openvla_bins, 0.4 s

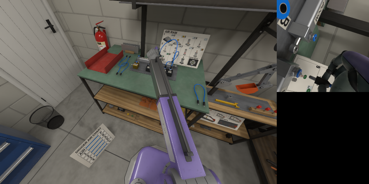R 217 -365 907, 82 -2 57, -43 -69 59, 0, tips 17 36 105, 19 57 104, 7 33 70, -8 28 64, -17 31 57. Base. Head 20 50. Camera 1394, 0 -64 -77

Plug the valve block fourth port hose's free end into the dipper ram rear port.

131 130 134 130 128 128 0 128 128 128 128 128 128 128 128 128 128 128 128 128 128 128 128 128 128 128 128
